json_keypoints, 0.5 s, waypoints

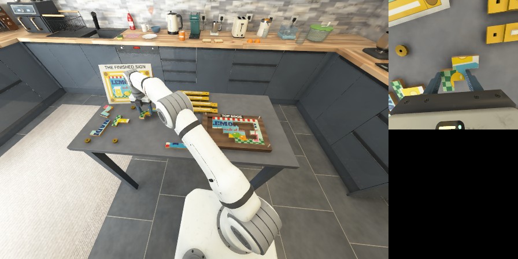R 542 548 46, 0 0 -100, 4 -100 0, 58. Base. Head 9 50. Camera 0 163 594, 63 10 -77, 15 -99 0
{"arm": {"points": [542.4, 548.3, 165.7, 540.4, 587.6, 45.7, 543.4, 509.2, 45.6]}, "base": [0.0, 0.0, 0.000], "head": [0.154, 0.880]}

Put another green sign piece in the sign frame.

{"arm": {"points": [516.2, 453.9, 205.7, 506.4, 486.3, 85.5, 526.0, 420.4, 85.8]}}
